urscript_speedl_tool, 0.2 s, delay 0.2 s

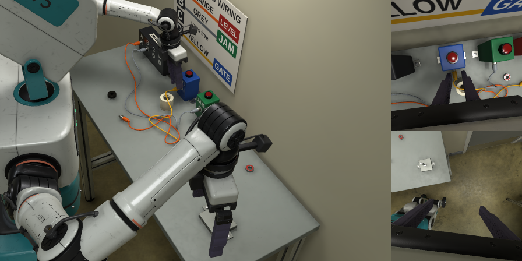R 84 789 540, 0 100 0, 22 0 -97, 128. L 19 1119 1349, 16 99 -3, 51 -11 -85, 28. Base. Camera 2062, 6 71 70, 100 -8 0

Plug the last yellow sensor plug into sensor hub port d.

speedl(in_tool([0.000, 0.000, 0.000, 0.00, 0.00, 0.00]), a=5) # right
rq_move(0) # right
speedl(in_tool([-0.079, 0.224, 0.000, -0.10, 0.03, 0.80]), a=5) # left
rq_move(200) # left
set_base([0.000, 0.000, 0.00])
